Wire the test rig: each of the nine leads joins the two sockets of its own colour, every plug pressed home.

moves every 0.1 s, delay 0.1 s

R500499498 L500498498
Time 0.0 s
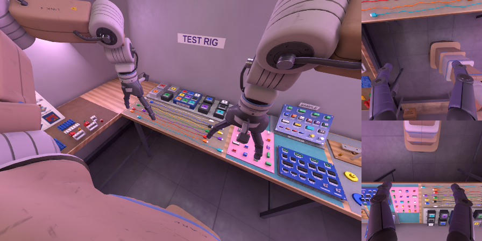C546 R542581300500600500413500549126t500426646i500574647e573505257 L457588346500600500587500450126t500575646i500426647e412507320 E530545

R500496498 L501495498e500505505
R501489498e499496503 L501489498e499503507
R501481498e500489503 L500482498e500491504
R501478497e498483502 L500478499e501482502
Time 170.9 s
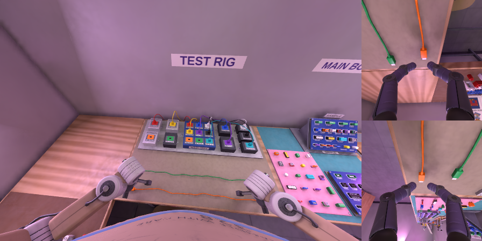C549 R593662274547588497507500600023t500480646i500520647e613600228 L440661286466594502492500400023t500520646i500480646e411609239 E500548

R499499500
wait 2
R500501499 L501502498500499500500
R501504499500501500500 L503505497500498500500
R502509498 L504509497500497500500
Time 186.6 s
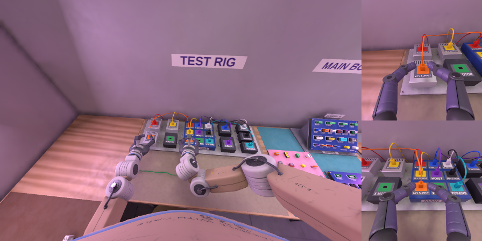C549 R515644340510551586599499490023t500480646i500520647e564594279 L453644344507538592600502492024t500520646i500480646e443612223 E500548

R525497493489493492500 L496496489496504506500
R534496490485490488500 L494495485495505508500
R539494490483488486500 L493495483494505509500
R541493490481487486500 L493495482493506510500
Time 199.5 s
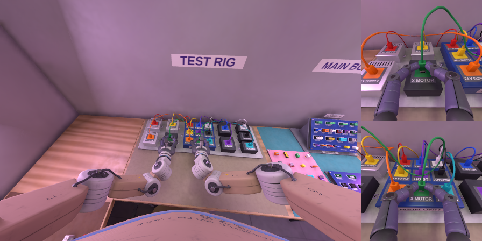C549 R530654347509544589599499490009t500486645i500512646e574598274 L485654351506531595600500494010t500514646i500488646e437601269 E500548

Rt500526486i500463476 Lt500473485i500539473e502501498
Rt500529483i500458470 Lt500469482i500543468
Rt500532480i500454465 Lt500466479i500546463
Rt500535476i500451459 Lt500463476i500549457
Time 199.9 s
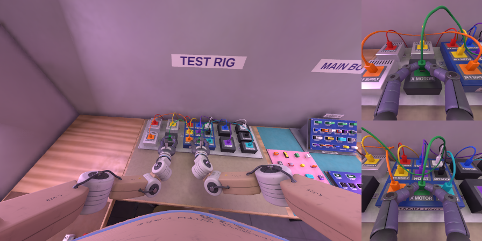C549 R530654348509544589599499490009t500487644i500512646e573599274 L485655351506532595600500494009t500514646i500488645e438602269 E500548

Rt500536475i500450456 Lt500462474i500551454
R501503500499500500500 L499503501
R501503502492500501500 L499503503492500501500
R501503504485500501500 L500502505484500502500
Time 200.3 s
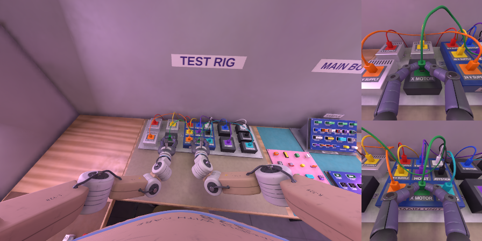C548 R530655348509548587599499490008t500488644i500513645e575599274 L485655351506535593600499494009t500513645i500488645e436601270 E500548

R501504503491500500500 L500503503491500502500
R501506499503500499500e494506492 L499506500504501500500
R501508496511499499500 L498509497511501500500t500461472i500550456
R500509495513499498500 L498510496512500500500e527511479
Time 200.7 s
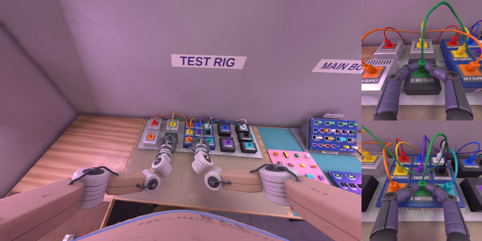C549 R530655348509549586599499490008t500488644i500513645e576599274 L485654352506537593600499494008t500513645i500488645e434600271 E500548

R500507499504500499500 L499508499503500500500
R501505502492500500500 L499506503492500501500
R501504503487500500500 L499501506488500502500
R501504504488499500500 L499501505488500502500
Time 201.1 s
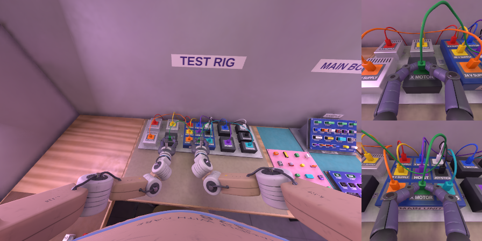C548 R530655348509550586599499489008t500488644i500513645e575600273 L485656351506538592600500494008t500513645i500488645e436602269 E500548

R501506502495499500500 L499502503495500501500
R501505498504500499500 L499503500505500500500
R500504497506500499500 L499502499506500500500
hold
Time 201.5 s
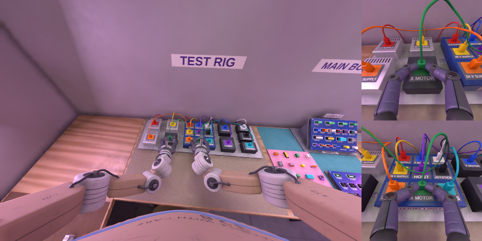C549 R530656348509550586599499490008t500488644i500513645e575600272 L485656351506538592600500493008t500513645i500488645e435602268 E500548

hold
hold
hold
hold
R501501498 L499499499
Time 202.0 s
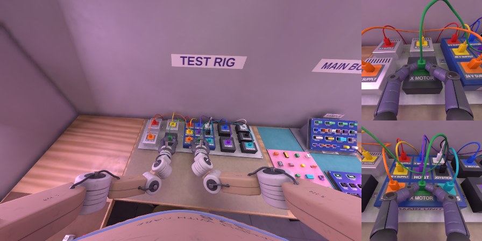C549 R530656348509548587599499490008t500488644i500513645e574600272 L485656351506537593600500493008t500513645i500488645e436602268 E500548

R501499498 L499498499
R501497499 L499496499
R501495499 L499496499
Rt500534477i500451459 L499496499
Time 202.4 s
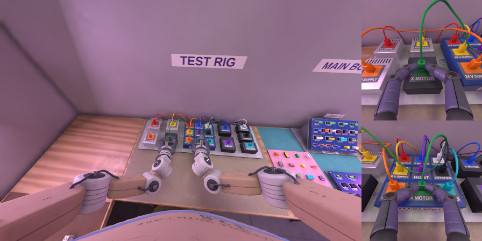C549 R530655347509549587600499490008t500488644i500512646e575600271 L485656350506538592600500493008t500513645i500488645e435602267 E500548

R500495498 Lt500464475i500549460
Rt500536475i500450456 L500498499t500468480i500544468
Lt500473485i500538476
Lt500478489i500531482
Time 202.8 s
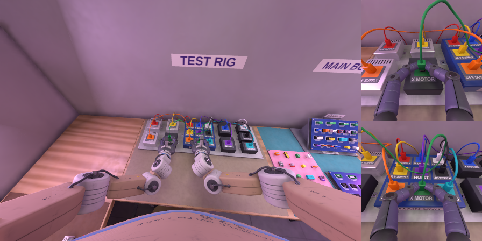C549 R530655347509549586599499490008t500488644i500512646e575600271 L485655350506538592600500493009t500513645i500488646e435602267 E500548

L500498498501500500500t500481491i500528485
hold
hold
hold
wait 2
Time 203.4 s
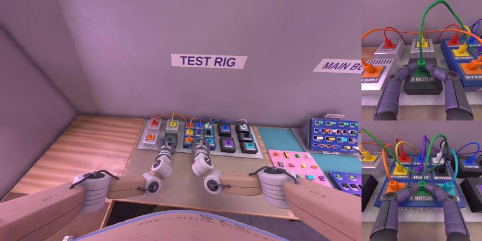C549 R530655347509549587599499490008t500488644i500513646e575600271 L485655350506537593600500493010t500513645i500487646e435602267 E500548

hold
hold
hold
hold
hold
hold
hold
hold
hold
hold
hold
hold
Li500529484
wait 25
Lt500481491i500530483
hold
hold
hold
hold
hold
hold
hold
hold
hold
hold
hold
hold
hold
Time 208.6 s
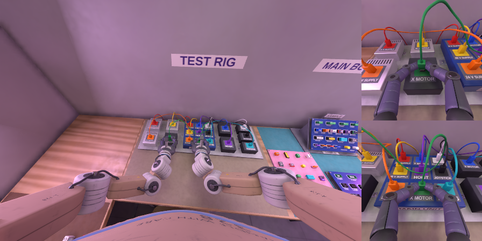C549 R530655347509549587599499490008t500488644i500513646e575600271 L485655350506537593600500493010t500513645i500487646e435602267 E500548

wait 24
Lt500482492i500530482
hold
hold
hold
hold
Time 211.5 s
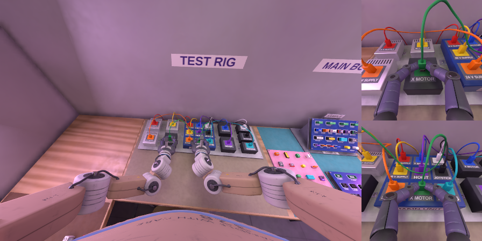C549 R530655347509549587599499490008t500488644i500513646e575600271 L485655350506537593600500493010t500515646i500488645e435602267 E500548

Lt500480490i500528484
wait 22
Lt500479490i500527485
hold
hold
hold
hold
hold
hold
hold
hold
hold
hold
hold
hold
R500498499 L500496499
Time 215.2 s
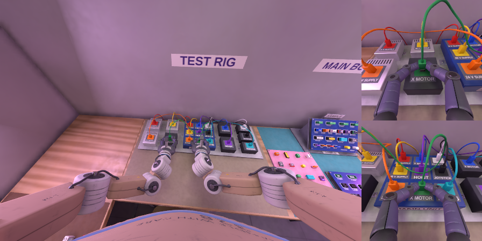C549 R530655347509549587599499490008t500488644i500513646e575600271 L485655350506537593600500493010t500515646i500488645e435602267 E500548

R500501499 L500494499
R500502498 L500493499497500500500
R500503498t500534477i500451459 L500492499493500500500
R500503499 L500492499491500501500
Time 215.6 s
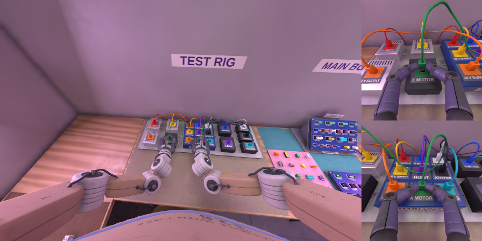C549 R530656347509548587599499490008t500488644i500513645e574600271 L485653350506542591600500494010t500515646i500488645e432601269 E500548

Rt500535475i500449456 L500492499492500501500e489494509
Le494495507
Re501499503 L501497500499500500500
hold
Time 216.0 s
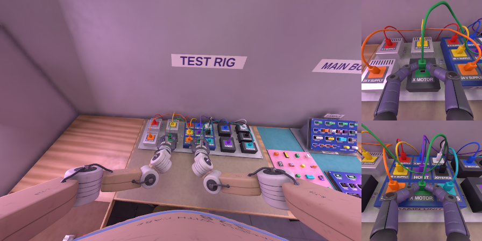C549 R530656348509548587599499490008t500488643i500513645e575600272 L485651350505548588600501494010t500515646i500488645e430599272 E500548

hold
hold
Lt500479489i500527486
L500499499
hold
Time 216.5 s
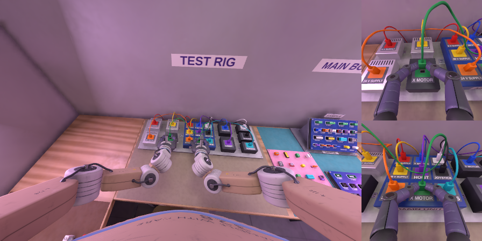C549 R530656348509548587599499490008t500488643i500513645e575600272 L485651350505548587600501494010t500514646i500488646e429599272 E500548

hold
hold
L500499500498501499500
L499500500497503498500
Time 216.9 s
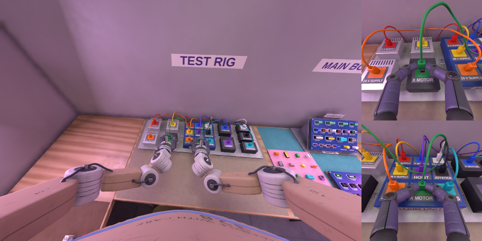C549 R530656348509548587599499490008t500488643i500513645e575600272 L485651351506549587600500493010t500514645i500487646e429599272 E500548

L499503500
L500506500500501499500
L500507499
L500508499
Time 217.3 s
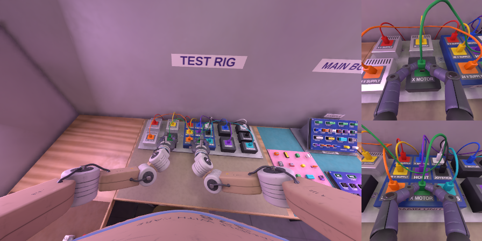C549 R530656348509549587599499490008t500488643i500513645e575600272 L485654351509550586600498491010t500514645i500487646e428600271 E500548

L501507499
L500506499
L499505498t500477488i500534479
Lt500473485i500539474
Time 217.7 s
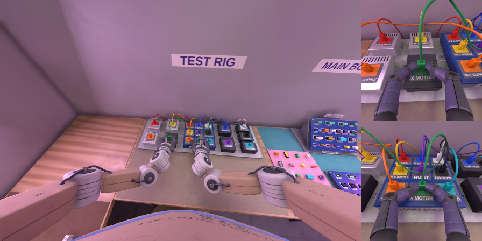C549 R530656348509548587599499490008t500488643i500513645e575600272 L485656351509549586600498491010t500513645i500487646e429600270 E500548

Lt500469482i500543469
Lt500466478i500546463
L500503499497500500500t500462473i500551455
R500504499497500500500 L500503501490500501500
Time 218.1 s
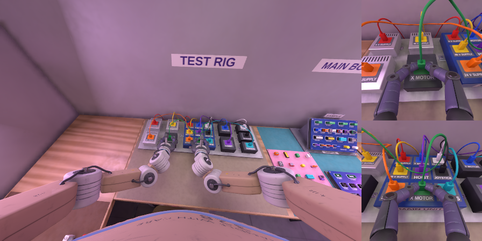C549 R530656348509548587599499490008t500488643i500513645e575600272 L485656351509550586600498491009t500513645i500488645e429600270 E500548

R500506499496500500500 L500503502485500502500
R501507498499499500500 L500505500494501501500i500551455
R501507498503499499500 L499506497506501500500e506505492
L499507495511500500500
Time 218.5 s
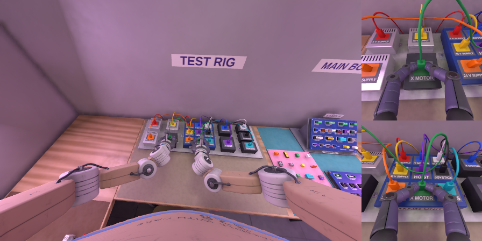C549 R530656348509548587600499490008t500488643i500513645e574600272 L485657352509556583600497491009t500512645i500487645e428601271 E500548

R501506498499500499500 L499507496511500500500
L499506498502500501500
R501506499498500500500 L500505500491500502500
L500504501486500502500
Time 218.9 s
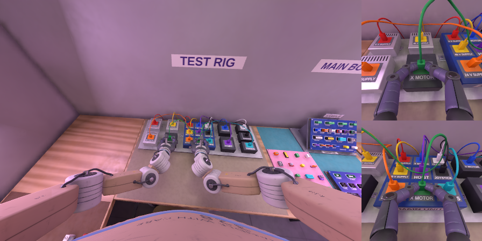C549 R530656349509548587599499490008t500488643i500513645e574600272 L485657352509552585600498491009t500512645i500487645e430601269 E500548

L500503501487501501500
R501506498 L499504499497501501500
L499505497507500500500e503501499
L499506496512500499500
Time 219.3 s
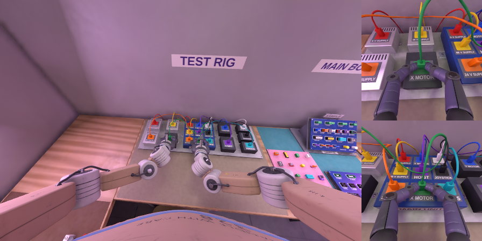C549 R530656348509548587599499490008t500488643i500513645e574600272 L485658352509556582600497491009t500512645i500487645e429601270 E500548

L499505496511500500500
L499504498502500501500
L499503499492500501500
L499502500487501501500
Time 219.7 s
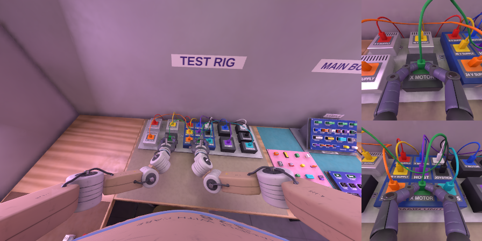C549 R530656348509548587599499490008t500488643i500513645e574600272 L485658352509552585600497491009t500512645i500488645e430601269 E500548

L499502501488501502500
L499503499497500501500
L499504498505500500500
L499504497506500500500
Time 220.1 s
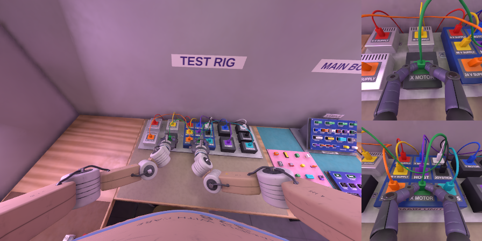C549 R530656348509548587599499490008t500488643i500513645e574600272 L485658352509556582600497491009t500512645i500488645e429601270 E500548

hold
L499503498
hold
hold
R501506499494499500500 L499505499494500501500
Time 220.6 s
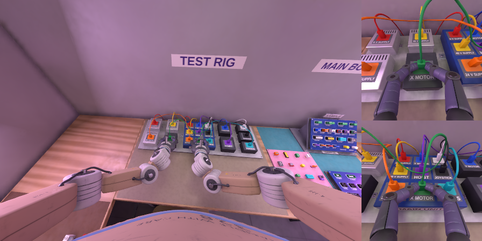C549 R530656348509548587599499490008t500488643i500513645e574600272 L485658352509554584600498491009t500512645i500488645e430601269 E500548

R501506500491499500500 L499506500491500501500e496497505
R501507499497500500500 L499508499497501501500
R501507498504500499500t500528483i500457470 L499508498505501500500t500470482i500543470
R501505498505500499500t500510496i500483493 L499505497t500489495i500517493
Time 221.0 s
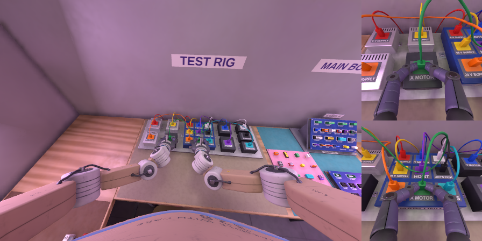C549 R530656349509550586599499490008t500488643i500513646e575600273 L485658352509555583600497491009t500513645i500488645e429601271 E500548

R501502498t500499500i500501500 L499501498501500501500t500501500i500499501
R501500498t500497500i500502500 L499500498t500503500i500497500
R501498498t500497500i500502500 L499499498t500504500i500496500
R500496495 L499498495
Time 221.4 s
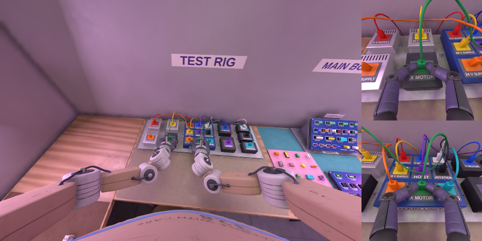C549 R530656347509549587599499490015t500484644i500515646e575600271 L485657351509554583600498491015t500516645i500485645e429601269 E500548

R499495490i500501500 L499497490
R499493483e502498502 L498493483t500500499i500498500
R500490478500500501500i500503500e503497503 L496489478499500499500t500501500i500497500
R504484475498500501500t500498501e506495506 L492483476497499499500i500497501
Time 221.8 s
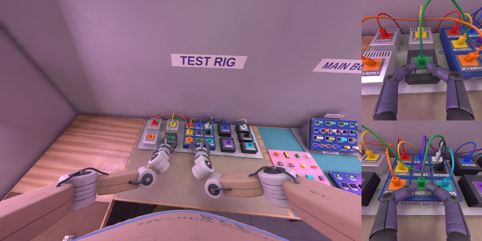C549 R530653341509549587600500490016t500484644i500517646e576599272 L484655344509555583600498491019t500518645i500482646e425601268 E500548

R505479475495500501500t500497502i500503501e505488516 L489479477495499500500t500502501
R503480479494500501500t500497502e499467538 L489480482495500501500
R506484485495501500500t500498501e494454546 L491483487495500501500
R511485489496502499500t500499500i500501500e494457537 L492484490496500501500t500501501
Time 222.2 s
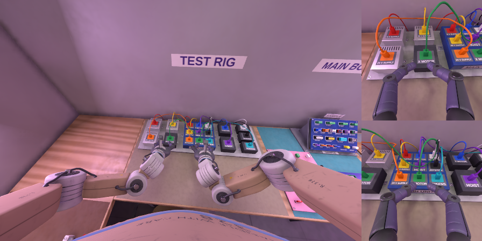C549 R532646332507556583600501491022t500481646i500520647e576587286 L480648336508562578600497491023t500520645i500480647e417599268 E500548

R510484488496501499500t500499500e496466526 L492484490496500501500
R508485487496501499500e500474517 L492486490496500500500
R505487489496501500500 L494489491497500500500
L497494494
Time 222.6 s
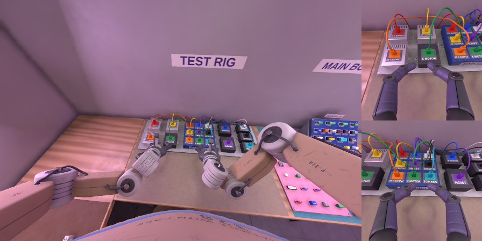C549 R536641328508560579599499490023t500480646i500520647e575574294 L476642332509566575600497491024t500520646i500480647e412597269 E500548

R501497497
hold
hold
hold
hold
